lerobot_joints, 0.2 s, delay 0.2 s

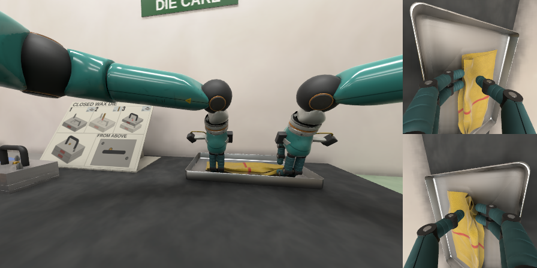R joints 92 59 -74 101 54 -68 -109, 633 -170 38, 58 0 -82, -82 1 -58, 20, tips 0 -19 145, 12 18 147, -12 18 147. L joints 99 39 -77 90 -127 74 79, 630 28 37, 57 -1 -82, 82 -1 57, 20, tips 0 19 145, 12 -18 147, -12 -18 146. Torso joints 437. Base. Camera 195 15 178, 98 16 -10, 16 -99 0
{"right_j1.pos": 92.0, "right_j2.pos": 59.0, "right_j3.pos": -74.1, "right_j4.pos": 100.5, "right_j5.pos": 53.5, "right_j6.pos": -67.9, "right_j7.pos": -108.9, "right_grip.pos": 16, "right_thumb_x.pos": 0.0, "right_thumb_y.pos": -18.7, "right_thumb_z.pos": 145.1, "right_index_x.pos": 11.5, "right_index_y.pos": 18.1, "right_index_z.pos": 146.6, "right_middle_x.pos": -11.5, "right_middle_y.pos": 17.8, "right_middle_z.pos": 146.5, "left_j1.pos": 99.4, "left_j2.pos": 38.5, "left_j3.pos": -77.4, "left_j4.pos": 90.0, "left_j5.pos": -127.4, "left_j6.pos": 74.2, "left_j7.pos": 78.8, "left_grip.pos": 16, "left_thumb_x.pos": 0.0, "left_thumb_y.pos": 19.3, "left_thumb_z.pos": 145.3, "left_index_x.pos": 11.5, "left_index_y.pos": -17.9, "left_index_z.pos": 146.5, "left_middle_x.pos": -11.5, "left_middle_y.pos": -18.1, "left_middle_z.pos": 146.3, "t1.pos": 437.3, "forward.pos": 0.0, "left.pos": 0.0, "turn_left.pos": 0.0}

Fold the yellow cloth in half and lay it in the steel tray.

{"right_j1.pos": 92.2, "right_j2.pos": 59.3, "right_j3.pos": -74.0, "right_j4.pos": 101.3, "right_j5.pos": 53.7, "right_j6.pos": -68.3, "right_j7.pos": -108.6, "right_grip.pos": 34, "right_thumb_x.pos": 0.0, "right_thumb_y.pos": -31.5, "right_thumb_z.pos": 145.1, "right_index_x.pos": 11.5, "right_index_y.pos": 30.2, "right_index_z.pos": 146.6, "right_middle_x.pos": -11.5, "right_middle_y.pos": 30.6, "right_middle_z.pos": 146.6, "left_j1.pos": 99.6, "left_j2.pos": 38.7, "left_j3.pos": -77.3, "left_j4.pos": 90.7, "left_j5.pos": -127.3, "left_j6.pos": 74.7, "left_j7.pos": 79.0, "left_grip.pos": 34, "left_thumb_x.pos": 0.0, "left_thumb_y.pos": 31.5, "left_thumb_z.pos": 145.3, "left_index_x.pos": 11.5, "left_index_y.pos": -30.8, "left_index_z.pos": 146.5, "left_middle_x.pos": -11.5, "left_middle_y.pos": -30.1, "left_middle_z.pos": 146.4, "t1.pos": 437.3, "forward.pos": 0.0, "left.pos": 0.2, "turn_left.pos": 0.0}
